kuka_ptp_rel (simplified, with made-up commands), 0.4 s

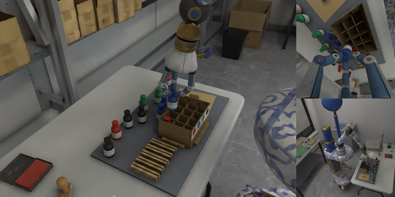R joints 3 30 15 125 -26 16 -98, 466 77 722, 18 4 -98, -66 74 -9, 15, tips 0 -16 145, 13 7 145, -13 8 145. Torso joints 411. Base. Camera 90 579 1147, 56 -59 -59, -73 -68 -3

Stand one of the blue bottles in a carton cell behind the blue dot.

PTP_REL {A1 -1.13, A2 0.91, A3 -1.01, A4 -0.31, A5 -0.53, A6 -0.24, A7 0.71}
GRIP(0.0)
